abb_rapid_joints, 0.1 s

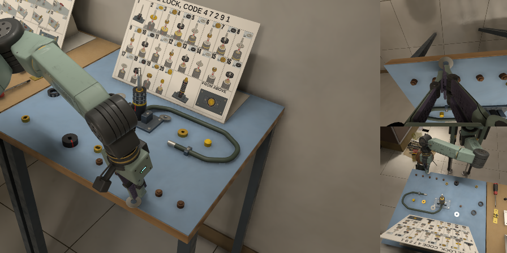R joints -19 109 79 125 85 92 78, 554 -281 34, 29 -3 -96, 9 100 0, 0. Torso joints 576. Base. Camera 80 -643 679, 70 37 -61, 52 -85 8
MoveAbsJ [-19.2,108.6,78.5,124.7,84.8,92.0,78.0], vmax, fine, tool0;
g_MoveTo 0.0;
Set_torso [576.2];
Set_base [0.0,0.0,0.0];

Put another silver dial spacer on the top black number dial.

MoveAbsJ [-18.7,108.5,78.8,122.9,82.4,92.7,74.6], vmax, fine, tool0;
g_MoveTo 40.0;
Set_base [0.1,0.2,0.0];
